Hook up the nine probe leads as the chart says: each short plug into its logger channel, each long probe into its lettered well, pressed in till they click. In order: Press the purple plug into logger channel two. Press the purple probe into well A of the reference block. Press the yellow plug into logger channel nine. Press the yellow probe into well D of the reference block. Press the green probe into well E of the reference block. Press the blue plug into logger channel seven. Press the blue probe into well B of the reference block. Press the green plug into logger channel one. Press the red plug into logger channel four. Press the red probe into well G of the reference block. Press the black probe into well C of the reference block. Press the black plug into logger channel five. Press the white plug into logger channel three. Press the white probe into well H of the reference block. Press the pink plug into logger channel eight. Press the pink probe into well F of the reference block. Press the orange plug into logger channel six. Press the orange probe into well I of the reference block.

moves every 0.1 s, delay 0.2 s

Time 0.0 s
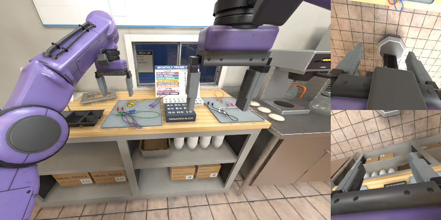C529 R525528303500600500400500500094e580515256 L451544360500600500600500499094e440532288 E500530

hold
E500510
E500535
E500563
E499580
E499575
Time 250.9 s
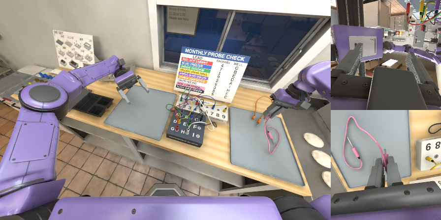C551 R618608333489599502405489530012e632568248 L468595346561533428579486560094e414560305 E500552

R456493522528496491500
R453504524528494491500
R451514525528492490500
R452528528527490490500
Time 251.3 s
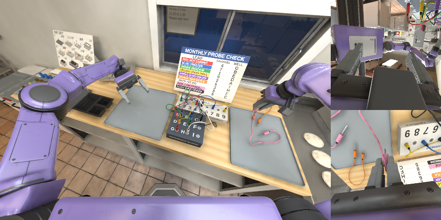C551 R603604340500593536403491523012e633574245 L468595346561533428579486560094e414560305 E500552

R455539530524489491500
R464545530519490493500
R473544527513491495500e495480526
R485537522507494498500e494483525
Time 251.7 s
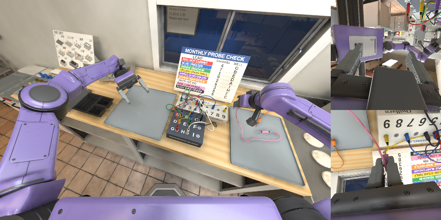C551 R586613351505577563401498511012e632570249 L468595346561533428579486560094e414560305 E500552

R493527517503497499500e494489522
R499516511
R501510507
hold
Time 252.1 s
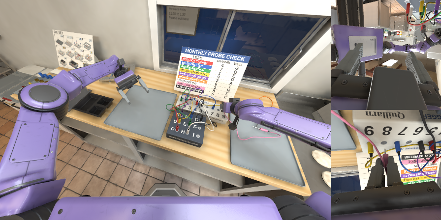C551 R580625358503571570400500504012e630565257 L468595346561533428579486560094e414560305 E500552

hold
hold
hold
hold
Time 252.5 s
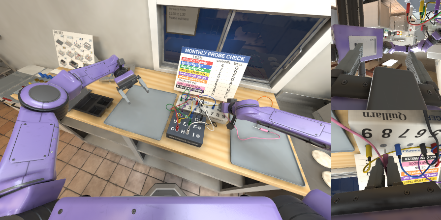C551 R581627359503571570400500504012e630565258 L468595346561533428579486560094e414560305 E500552

R501502501
R501503502
R501505503
R501505502
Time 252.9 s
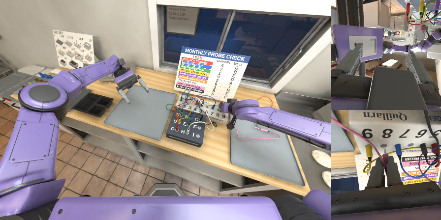C551 R581627360503571570400500504012e630564258 L468595346561533428579486560094e414560305 E500552

R501506501
R501506500
R501507500
R500507500
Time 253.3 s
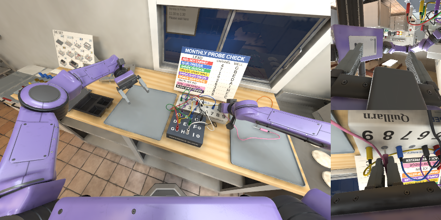C551 R581629360503571570400500504012e629564259 L468595346561533428579486560094e414560305 E500552

hold
hold
hold
R501501500499500500500
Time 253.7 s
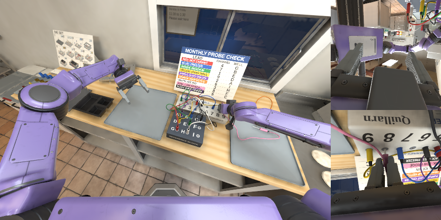C550 R581630361503570571400501504012e630565260 L468595346561533428578486560094e415560306 E500552

R501496500500500500500
R501496500502501500500
R500496500505500499500
R499498499507500499500
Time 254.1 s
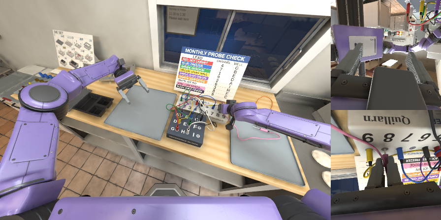C551 R581629360503570571400501504012e630565259 L468595346561533428579486560094e415560305 E500552

R499500499507500499500
R500503500505500499500
R500506500
R500507500
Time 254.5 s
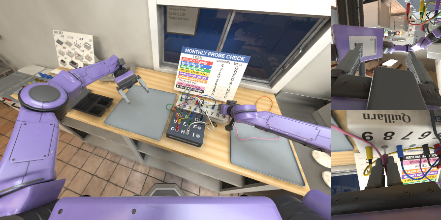C551 R581629361504565576400501505012e630567258 L468595346561533428579486560094e415560305 E500552

R500507500
hold
hold
hold
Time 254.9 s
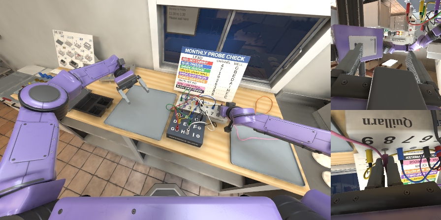C551 R581630361504563578400502504012e630567258 L468595346561533428579486560094e415560305 E500552

R500507500
R500511500
R501514500
R501513499
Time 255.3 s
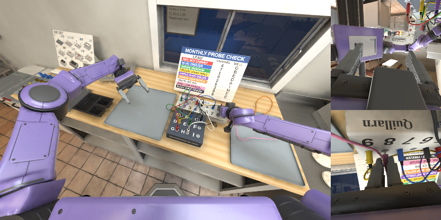C551 R581632361505563578400502504012e630567259 L468595346561533428578486560094e415560306 E500552

R501513499
R502513500
hold
hold
